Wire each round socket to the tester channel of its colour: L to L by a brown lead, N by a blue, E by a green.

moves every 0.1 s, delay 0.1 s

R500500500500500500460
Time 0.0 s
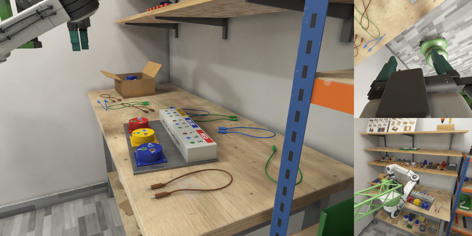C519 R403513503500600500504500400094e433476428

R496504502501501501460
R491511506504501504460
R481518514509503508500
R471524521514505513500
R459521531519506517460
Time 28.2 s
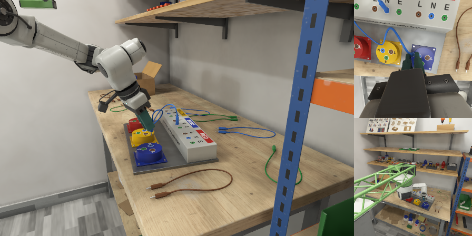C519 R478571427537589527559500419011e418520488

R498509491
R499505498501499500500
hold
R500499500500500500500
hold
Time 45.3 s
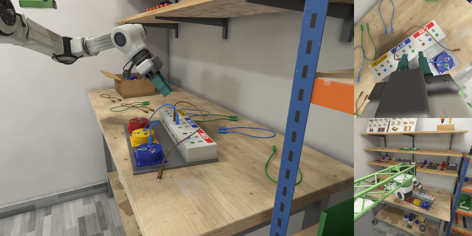C519 R493548450558582493489500401030e391511498

R492500441498472519500e588485475
R491500438496473518500e583492464
R490501437495474518500e574487461
R491501436494475517500e566474459
R492502435492476515500e555478458
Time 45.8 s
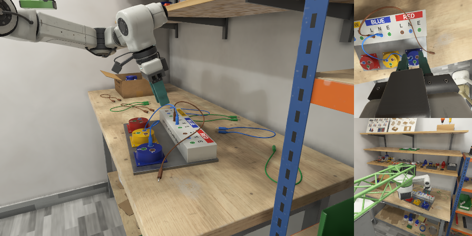C519 R490548419526596510537500407030e434504484

R493503434491476513500e545498455
R494505434490477512500e535516456
R496506434489478511500e528522456
R498506434488479510500e523521457
R500505433488479509500e519521458
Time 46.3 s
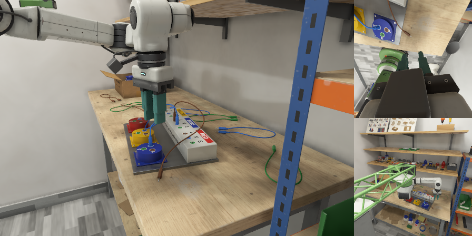C519 R486550384499600499573500431030e457503461

R502505433487479508500e515521459
R504505433487479507500e511520462
R506504433487480505500
R508504433486480504500
R510504437486481503500
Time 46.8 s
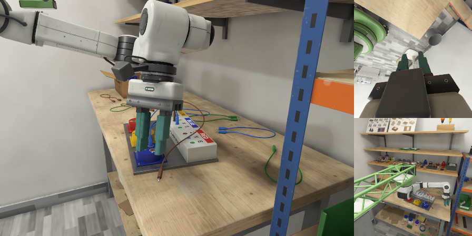C519 R488552348489596475593501463030e466514438

R511503443488482502500
R510502455490486500500
R508501470493491499500
R505500485495495499500
hold
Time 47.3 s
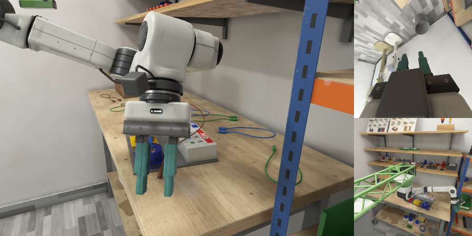C519 R492554321495589455600501490030e466521423

R501500499
hold
hold
B501503500
B502511500
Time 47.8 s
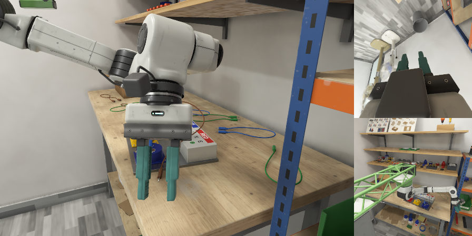C519 R493554320496588453600500492030e466522422

B505522500
B507533500
B509543500
B510551500
B511557500
